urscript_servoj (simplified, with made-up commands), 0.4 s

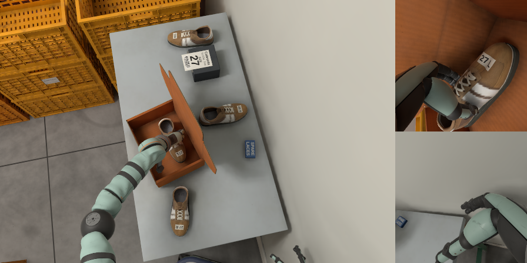R joints -19 15 -22 140 10 -78 138, 353 -172 146, 65 61 -46, 44 -79 -42, 81, tips 13 -10 103, 18 89 104, 3 90 105. L joints 55 42 -61 51 79 -35 -27, 649 303 58, 29 33 -90, -68 73 5, 44, tips 13 -12 104, 18 -70 105, 3 -67 105. Torso joints 329. Base. Camera 323 105 1266, 30 9 -95, 27 -96 0
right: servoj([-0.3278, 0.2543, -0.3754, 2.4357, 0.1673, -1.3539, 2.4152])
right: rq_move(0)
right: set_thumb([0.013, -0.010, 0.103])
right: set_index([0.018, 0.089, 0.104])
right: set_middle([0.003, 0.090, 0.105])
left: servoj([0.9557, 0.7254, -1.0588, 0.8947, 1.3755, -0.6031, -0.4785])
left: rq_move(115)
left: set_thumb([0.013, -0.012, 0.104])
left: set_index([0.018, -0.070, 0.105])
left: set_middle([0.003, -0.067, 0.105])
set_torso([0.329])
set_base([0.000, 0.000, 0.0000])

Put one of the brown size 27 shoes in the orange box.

left: servoj([0.9459, 0.6706, -1.0516, 0.8057, 1.4006, -0.5629, -0.5641])
left: rq_move(112)
left: set_thumb([0.013, -0.010, 0.104])
left: set_index([0.018, -0.071, 0.105])
left: set_middle([0.003, -0.068, 0.105])
